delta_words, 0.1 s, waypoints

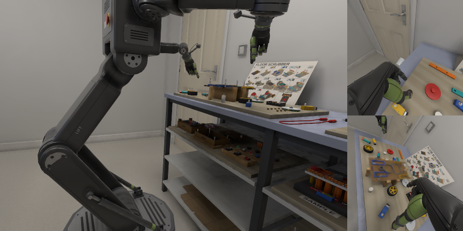R 350 -88 900, 0 100 0, 32 1 95, 72, tips 15 -12 123, 15 105 124, 6 43 74, -10 40 66, -21 38 60. L 176 -6 1435, 49 86 -18, -13 -13 -98, 17, tips 15 -24 124, 15 -70 126, 7 -43 74, -10 -40 66, -21 -39 60. Base. Camera 957, 1 20 98, 100 -6 0

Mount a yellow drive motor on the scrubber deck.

R up 1 away 1 cw 1 open 1t500500500i500500501m500500500r500500500l501500500 L left 34 up 13 near 12 tipnear 2 ccw 2 tipleft 9 close 1t501500500i500500500m500500500r500500500l500500500 B500500500
